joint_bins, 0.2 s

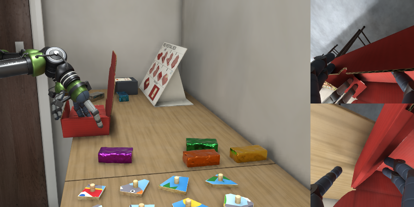R joints -23 -6 101 -44 -74 -80, 509 -123 54, 38 12 -92, -43 90 -7, 81, tips 0 -49 145, 12 50 146, -12 48 147. L joints -29 -12 105 -20 -65 -86, 428 8 37, 17 -51 -84, 66 69 -29, 108, tips 0 63 145, 12 -62 146, -12 -62 146. Torso joints 699. Base. Camera 526 -1176 394, 18 95 -26, 98 -19 0

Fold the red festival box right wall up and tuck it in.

124 134 119 131 99 153 148 128 130 128 128 129 128 128 125 128 128 128 128 128 128 128 212 128 128 128 128 128 128 128 128 128 128 128 128 128
